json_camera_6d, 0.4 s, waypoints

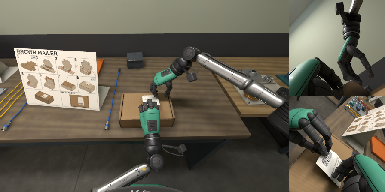R 80 -6 586, 5 68 73, -100 3 4, 26, tips 15 26 124, 21 67 125, 4 68 125, -13 68 121, -27 70 109. L 32 38 536, -8 -46 89, 2 89 46, 0, tips 15 -40 124, 21 -51 125, 4 -52 125, -12 -48 121, -28 -50 110. Base. Head 0 46. Camera 551, 0 -67 -74
{"right": {"position": [0.080, -0.006, 0.586], "rotation": [-0.009, 0.731, -0.682, -0.999, 0.029, 0.045], "gripper": 0.026, "thumb": [0.015, 0.026, 0.124], "index": [0.021, 0.067, 0.125], "middle": [0.004, 0.068, 0.125], "ring": [-0.013, 0.068, 0.121], "little": [-0.027, 0.070, 0.109]}, "left": {"position": [0.032, 0.038, 0.536], "rotation": [0.997, -0.056, 0.059, 0.023, 0.888, 0.459], "gripper": 0.000, "thumb": [0.015, -0.040, 0.124], "index": [0.021, -0.051, 0.125], "middle": [0.004, -0.052, 0.125], "ring": [-0.012, -0.048, 0.121], "little": [-0.028, -0.050, 0.110]}, "base": [0.000, 0.000, 0.000], "head": [0.001, 0.798]}

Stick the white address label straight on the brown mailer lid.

{"right": {"position": [0.050, 0.013, 0.600], "rotation": [-0.009, 0.735, -0.678, -0.999, 0.030, 0.046], "gripper": 0.027, "thumb": [0.015, 0.026, 0.124], "index": [0.021, 0.067, 0.125], "middle": [0.004, 0.067, 0.125], "ring": [-0.013, 0.068, 0.121], "little": [-0.027, 0.070, 0.109]}, "left": {"position": [0.032, 0.060, 0.549], "rotation": [0.997, -0.056, 0.059, 0.022, 0.889, 0.457], "gripper": 0.001, "thumb": [0.015, -0.047, 0.122], "index": [0.020, -0.044, 0.122], "middle": [0.004, -0.048, 0.123], "ring": [-0.012, -0.048, 0.121], "little": [-0.028, -0.050, 0.110]}, "base": [0.000, 0.000, 0.000], "head": [0.011, 0.798]}
